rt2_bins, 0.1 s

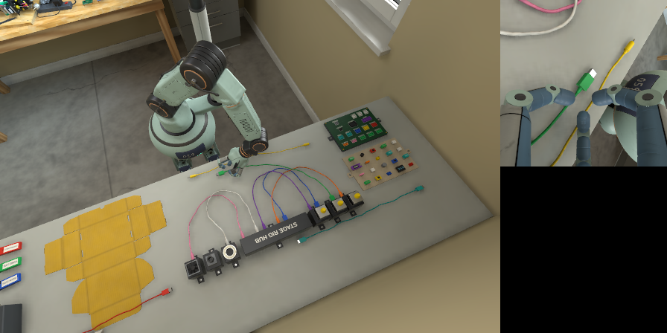R 245 131 35, -14 -58 -80, -93 -19 30, 25, tips 0 -21 133, 18 10 132, -18 10 133. Base. Camera 742 89 1019, -42 13 -90, 38 92 -4

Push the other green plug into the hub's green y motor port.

0 128 125 122 128 127 125 209 128 128 128 128 128 128 128 128 128 128 128 128
